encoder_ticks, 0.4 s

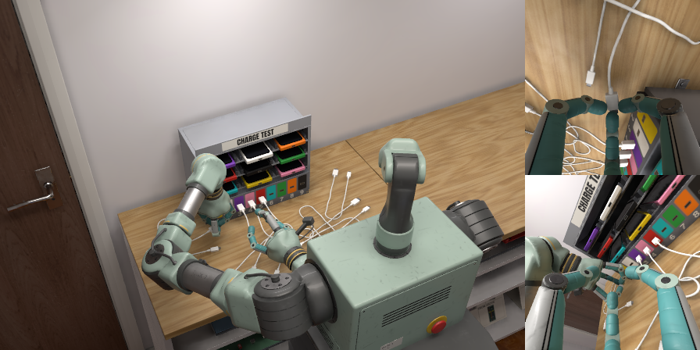R joints 26 4 -75 119 -23 -100 -92, 463 78 140, 99 14 -4, -3 -7 -100, 44, tips 0 -30 147, 26 15 146, -26 15 146. L joints 64 27 -59 85 104 -122 -54, 581 163 51, 10 -5 -99, 80 59 5, 12, tips 0 18 133, 13 -9 132, -7 -4 130. Torso joints 391. Base. Camera -544 495 1253, 69 -30 -66, -42 -91 -3
2340,2088,1192,3401,1782,908,999,44,0,-30,147,26,15,146,-26,15,146,2773,2353,1377,3010,3226,662,1429,12,0,18,133,13,-9,132,-7,-4,130,391,0,0,2048

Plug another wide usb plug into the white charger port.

2340,2089,1192,3399,1781,909,1000,44,0,-30,147,26,15,147,-26,15,146,2864,2348,1250,3053,3327,646,2050,0,0,11,130,8,-2,127,-5,-2,128,392,0,0,2048
